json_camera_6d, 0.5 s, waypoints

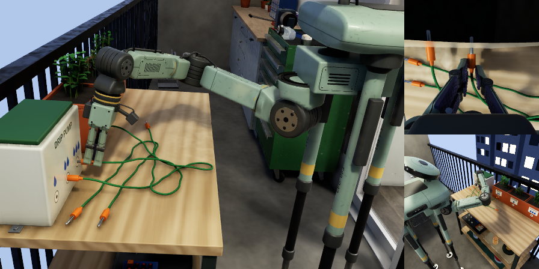R -276 57 981, -27 92 27, -4 -29 96, 13. Base. Camera 539, 7 -91 -41
{"arm": {"position": [-0.276, 0.057, 0.981], "rotation": [-0.961, -0.251, -0.113, -0.037, -0.288, 0.957], "gripper": 0.013}, "base": [0.000, 0.000, 0.000]}

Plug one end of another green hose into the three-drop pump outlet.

{"arm": {"position": [-0.300, 0.057, 0.982], "rotation": [-0.953, -0.280, -0.114, -0.031, -0.285, 0.958], "gripper": 0.000}, "base": [0.000, 0.001, 0.000]}
